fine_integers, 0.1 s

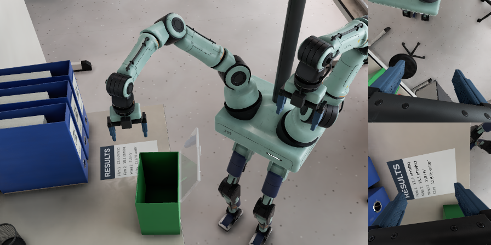R 441 -296 131, 0 1 -100, -71 71 1, 94. L 229 173 330, 0 0 -100, 0 100 0, 94. Camera 1009 385 1154, -52 -41 -75, -60 80 -2
44135,-29611,13079,-12009,29026,147,9400,22864,17332,33011,5,31411,2,9400

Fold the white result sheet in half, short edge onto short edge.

46471,-30532,10205,-11965,28996,66,9400,22870,17337,33013,3,31420,-1,9400
